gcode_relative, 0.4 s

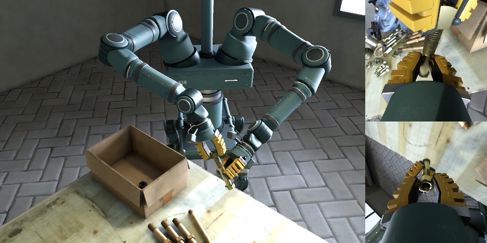R 635 -29 192, 31 39 -87, -22 -86 -47, 28. L 658 6 121, 59 -69 -41, -79 -40 -47, 16. Camera 1517 -141 933, -82 1 -57, 3 100 -3

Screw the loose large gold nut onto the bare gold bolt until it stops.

T1 G91 G1 X0.4 Y-0.3 Z0.1 A7.4 B21.5 C-39.5 S23.6
T2 G91 G1 X0.0 Y0.0 Z0.0 A0.0 B0.0 C0.0 S7.1
